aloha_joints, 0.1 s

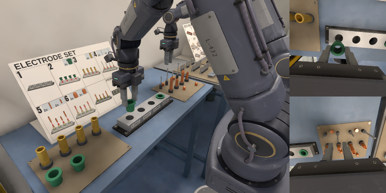R joints -10 38 -7 77 -17 67 11, 549 -206 141, 0 0 -100, 0 -100 0, 26. L joints -2 27 7 101 -28 58 25, 460 190 117, 1 0 -100, 0 -100 0, 41. Torso joints 528. Base. Camera 73 574 448, 55 -67 -50, -77 -64 0
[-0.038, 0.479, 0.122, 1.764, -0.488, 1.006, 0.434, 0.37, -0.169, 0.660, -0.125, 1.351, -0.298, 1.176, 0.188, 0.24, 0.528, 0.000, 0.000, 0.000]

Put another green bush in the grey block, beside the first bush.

[-0.142, 0.533, 0.136, 1.732, -0.485, 1.025, 0.547, 0.25, -0.169, 0.660, -0.125, 1.351, -0.298, 1.176, 0.188, 0.24, 0.528, 0.000, 0.000, 0.000]
